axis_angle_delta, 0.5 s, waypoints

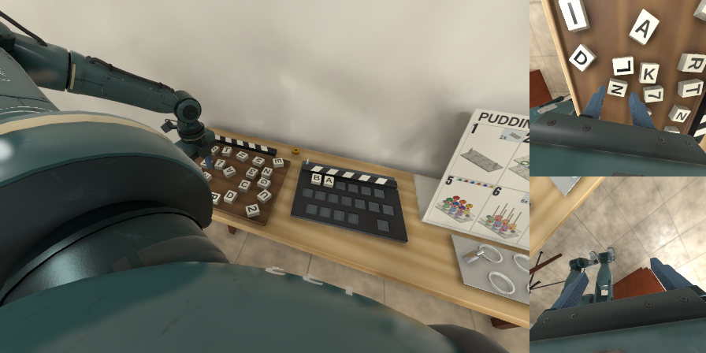R 307 -300 246, 0 1 -100, 0 -100 -1, 110. L 270 510 51, -2 -1 -100, 99 15 -2, 42. Base. Head 45 47. Camera 86 56 508, 48 48 -73, 70 -71 0

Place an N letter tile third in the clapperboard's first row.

left position: 0.0 -0.2 -2.4; rotation: -0.02 0.02 1.00 0.5
base: 0.0 0.0 0.0
